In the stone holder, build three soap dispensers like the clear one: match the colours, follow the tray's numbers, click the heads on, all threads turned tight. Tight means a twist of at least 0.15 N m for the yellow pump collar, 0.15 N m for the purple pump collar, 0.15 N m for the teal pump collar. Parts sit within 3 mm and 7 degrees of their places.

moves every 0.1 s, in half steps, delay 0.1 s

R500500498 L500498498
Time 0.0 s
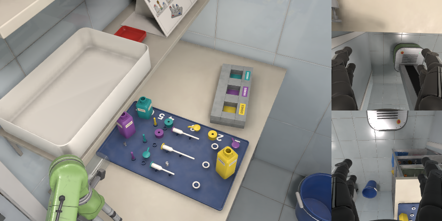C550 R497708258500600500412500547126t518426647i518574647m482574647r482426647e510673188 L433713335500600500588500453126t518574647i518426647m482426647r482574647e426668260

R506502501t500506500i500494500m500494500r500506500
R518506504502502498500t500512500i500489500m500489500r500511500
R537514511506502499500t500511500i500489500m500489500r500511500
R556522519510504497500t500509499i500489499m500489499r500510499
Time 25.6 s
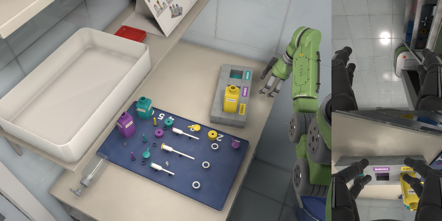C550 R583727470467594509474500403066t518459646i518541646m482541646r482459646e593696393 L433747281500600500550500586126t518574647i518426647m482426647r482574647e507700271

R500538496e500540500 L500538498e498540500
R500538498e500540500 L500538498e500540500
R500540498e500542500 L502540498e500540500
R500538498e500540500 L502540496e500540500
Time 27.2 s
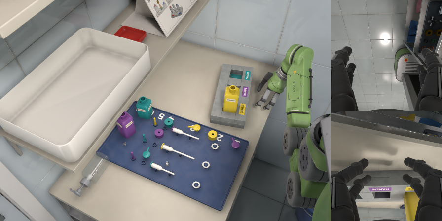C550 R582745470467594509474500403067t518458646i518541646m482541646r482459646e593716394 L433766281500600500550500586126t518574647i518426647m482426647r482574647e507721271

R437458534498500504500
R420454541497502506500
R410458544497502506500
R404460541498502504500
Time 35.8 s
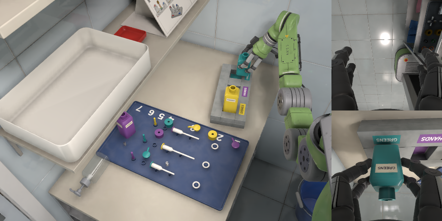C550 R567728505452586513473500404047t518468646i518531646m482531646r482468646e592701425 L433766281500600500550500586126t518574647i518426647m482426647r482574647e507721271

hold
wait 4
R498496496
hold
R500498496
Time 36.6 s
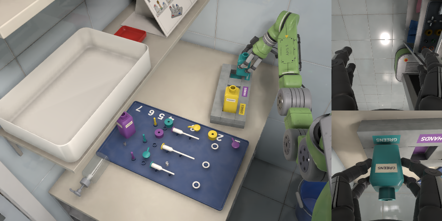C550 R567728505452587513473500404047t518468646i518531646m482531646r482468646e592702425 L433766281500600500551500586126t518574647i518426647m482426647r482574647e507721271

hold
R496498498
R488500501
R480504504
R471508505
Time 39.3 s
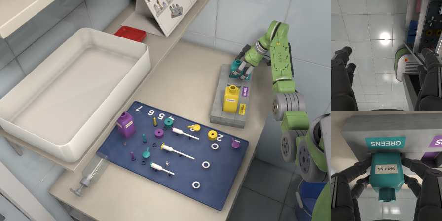C550 R561739507452587513473500404058t518462646i518537646m482537646r482463646e589707424 L433766281500600500551500586126t518574647i518426647m482426647r482574647e507721271

hold
hold
hold
R509486495
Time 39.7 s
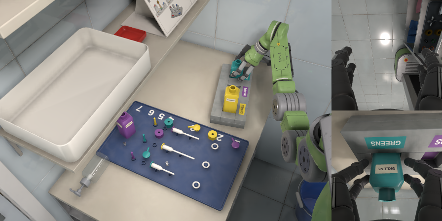C550 R561739507452587513473500404065t518459646i518541646m482541646r482459646e589707424 L433766281500600500551500586126t518574647i518426647m482426647r482574647e507721271

R515472493i500500501
R527450490
R535434487t500498500i500502500m500502500r500498500
R534434485i500502500
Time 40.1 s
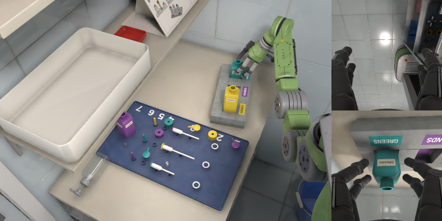C550 R566730505452587514473500404066t518459646i518541647m482541646r482459646e592703425 L433766281500600500551500586126t518574647i518426647m482426647r482574647e507721271

R520444484
R496456476500502500500
R471466465500504500500
R442476453500508500500
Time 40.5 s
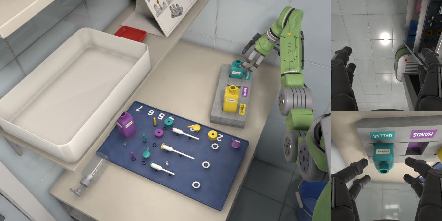C550 R567721502452586515472501404069t518457646i518543647m482542646r482457646e592700424 L433766281500600500550500586126t518574647i518426647m482426647r482574647e507721271

R419484444500508502500
R407494441500508502500
R405500441500508502500
R403504439500508502500
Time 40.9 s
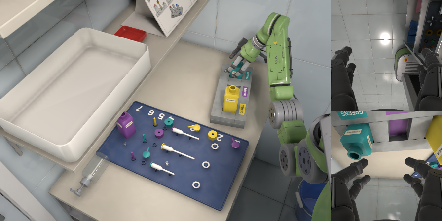C550 R549718490452586518466501406069t518457646i518543647m482543646r482457646e584707417 L433766281500600500550500586126t518574647i518426647m482426647r482574647e507721271

R405506439500508502500
R405508439500508502500
R405508439500508502500
R405510439500508502500
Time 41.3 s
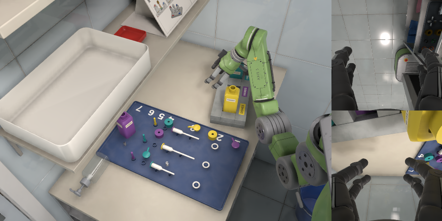C550 R529720478453585522459501409069t518457646i518543647m482543646r482457646e574716409 L433766281500600500551500586126t518574647i518426647m482426647r482574647e507721271

R405510439500508502500
R407512439500508504500
R407514439500508504500
R407514439500508502500
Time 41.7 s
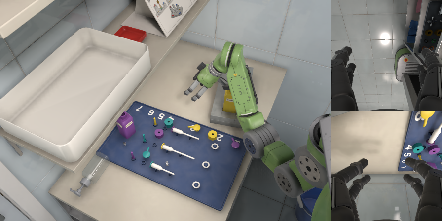C550 R506723464453585526453500412069t518457646i518543647m482543646r482457646e562724399 L433766281500600500551500586126t518574647i518426647m482426647r482574647e507721271

R407514439502508502500
R407516439502508504500
R409516439502508504500
R409516437502508504500
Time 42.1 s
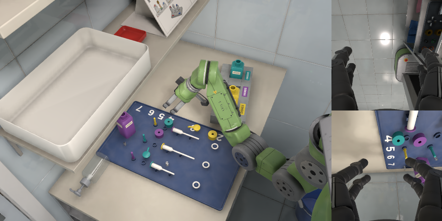C550 R488727452454584529448500415069t518457646i518543647m482543646r482457646e554727393 L433766281500600500551500586126t518574647i518426647m482426647r482574647e507721271

R409514437502508502500
R409516439500508502500
R409516439500508502500
R415516444502508504500
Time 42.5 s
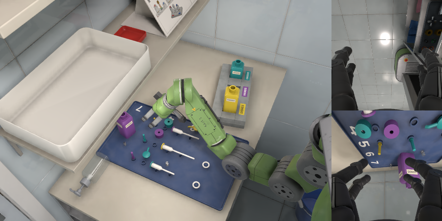C550 R465731438455583533442500419069t518457646i518543647m482543646r482457646e542728384 L433766281500600500551500586126t518574647i518426647m482426647r482574647e507721271

R426512449502508504500
R447508463
R468504477500502502500
R487502489
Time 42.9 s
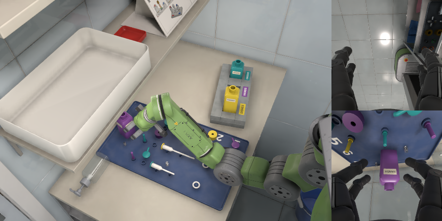C550 R453733430455582535438500421069t518457646i518543647m482543646r482457646e537727379 L433766281500600500551500586126t518574647i518426647m482426647r482574647e507721271

hold
hold
hold
hold
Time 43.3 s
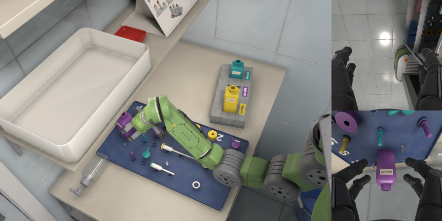C550 R452733429455582535438500421069t518457646i518543647m482543646r482457646e536727379 L433766281500600500550500586126t518574647i518426647m482426647r482574647e507721271

hold
R504498502
hold
R504500502
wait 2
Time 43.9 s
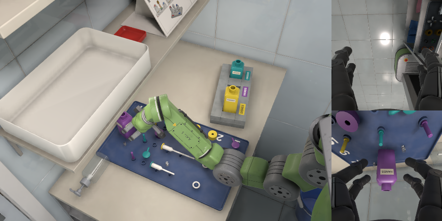C550 R452733430455582535438500421069t518457646i518543647m482543646r482457646e536727379 L433766281500600500550500586126t518574647i518426647m482426647r482574647e507721271

R498500500502508500500
R492504501502516500500
R481512510500516500500
R470520521500512500500
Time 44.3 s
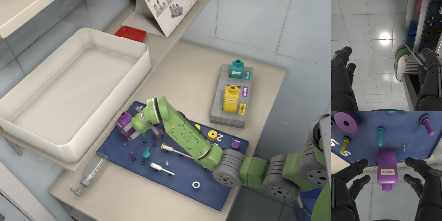C550 R452734430457582538434500425069t518457646i518543647m482543646r482457646e535727378 L433766281500600500551500586126t518574647i518426647m482426647r482574647e507721271

R463528535500506500500
R460532541
R469526533
R482516520500500502500
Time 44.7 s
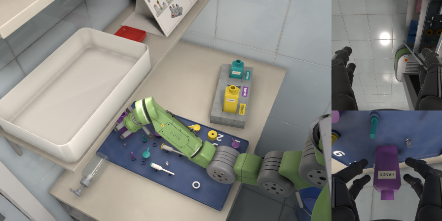C550 R443741438460582540430500429069t518457646i518543647m482543646r482457646e529723382 L433766281500600500551500586126t518574647i518426647m482426647r482574647e507721271

R493504509
hold
hold
Rt500503501i500497500m500497501r500503501
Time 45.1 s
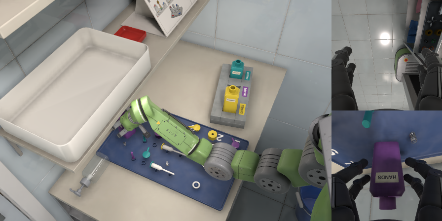C550 R441742439459582540430500429069t518457646i518543647m482543646r482457646e529722382 L433766281500600500551500586126t518574647i518426647m482426647r482574647e507721271

Rt500509501i500492500m500491501r500509501
Rt500512500i500488500m500488500r500512500
Rt500505499i500493499m500493499r500507499
Rt500501500i500499500m500499500r500501500
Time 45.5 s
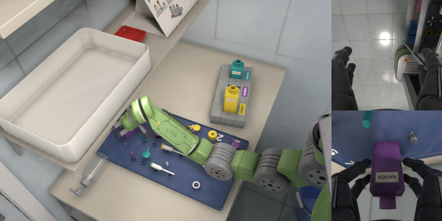C550 R441742440459582540430500429052t518467647i518535647m482534647r482466647e529722382 L433766281500600500551500586126t518574647i518426647m482426647r482574647e507721271

Rt500503500i500496500m500496500r500504500
Rt500511498i500486497m500486497r500514497
Rt500517496i500476494m500476494r500524494
Rt500518495i500474492m500474492r500526492
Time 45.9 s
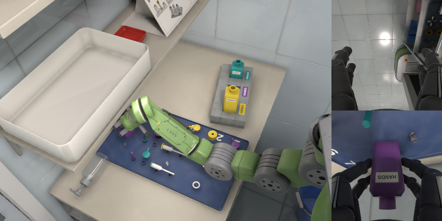C550 R441742439459582540430500429048t518468646i518532646m482532646r482468646e529722382 L433766281500600500551500586126t518574647i518426647m482426647r482574647e507721271

Ri500476493m500476493r500524493
Rt500514496i500480494m500479494r500521494
Rt500512497i500483496m500482496r500518496
Rt500511497i500485496m500484496r500516496
Rt500510498i500486497m500486497r500514497
R504488500t500509498i500487497
R506476503
R519470510502498502500
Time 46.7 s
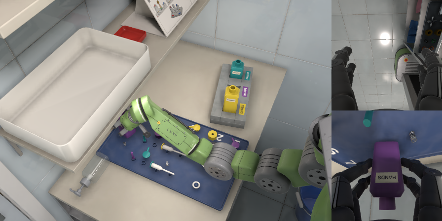C550 R441740440459582540430500429046t518469646i518531646m482531646r482469646e529722383 L433766281500600500551500586126t518574647i518426647m482426647r482574647e507721271

R536470519504494504500t500510498i500486497
R559472536503492506500
R576468549503490506500
R585466556502488502500
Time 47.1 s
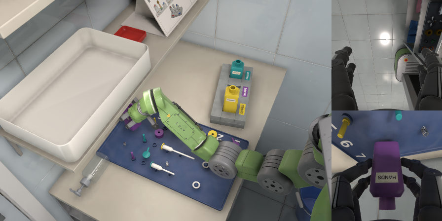C550 R450734445454579540433499426046t518469646i518531646m482531646r482469646e533724385 L433766281500600500551500586126t518574647i518426647m482426647r482574647e507721271

R587464558500488500500
R591466557500488500500
R596472553498488498500
R598478547498488498500
